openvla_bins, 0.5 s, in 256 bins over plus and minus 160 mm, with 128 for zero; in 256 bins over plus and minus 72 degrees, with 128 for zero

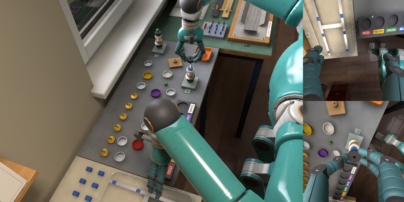R 151 -169 1015, 10 63 77, 99 -7 -8, 19, tips 0 -18 145, 12 17 146, -12 19 146. L 45 179 705, 11 63 77, 50 -70 51, 126, tips 0 75 145, 12 -74 147, -12 -74 147. Base. Camera 834, -11 -63 -77

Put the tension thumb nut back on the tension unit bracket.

128 132 130 128 128 128 8 128 128 128 128 128 128 128 128 128 128 128 128 128 128 128 255 128 128 128 128 128 128 128 128 128 128 128 128
